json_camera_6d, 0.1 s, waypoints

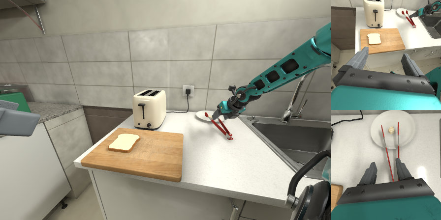R 292 37 588, -6 47 88, 100 -3 8, 54. L -221 8 158, 40 27 88, 88 17 -45, 94. Camera 327, 0 -94 -35
{"right": {"position": [0.292, 0.037, 0.588], "rotation": [-0.060, -0.883, 0.465, 0.997, -0.027, 0.078], "gripper": 0.054}, "left": {"position": [-0.221, 0.008, 0.158], "rotation": [0.269, -0.948, 0.171, 0.876, 0.167, -0.452], "gripper": 0.094}}

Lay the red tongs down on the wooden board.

{"right": {"position": [0.311, 0.047, 0.603], "rotation": [-0.054, -0.886, 0.461, 0.997, -0.025, 0.069], "gripper": 0.054}, "left": {"position": [-0.221, 0.008, 0.158], "rotation": [0.269, -0.948, 0.171, 0.876, 0.167, -0.452], "gripper": 0.094}}
